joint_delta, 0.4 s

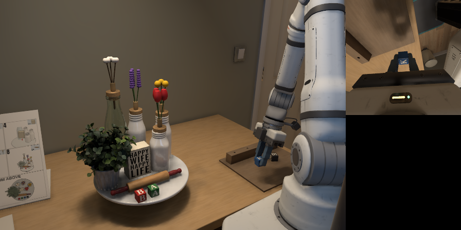R joints 37 20 140 25 32 -132, 328 -136 96, 0 28 -96, -96 28 8, 25. Torso joints 561. Base. Camera -209 559 591, 79 -49 -37, -53 -85 0

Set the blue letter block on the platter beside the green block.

R327430493457525684491 B500500500
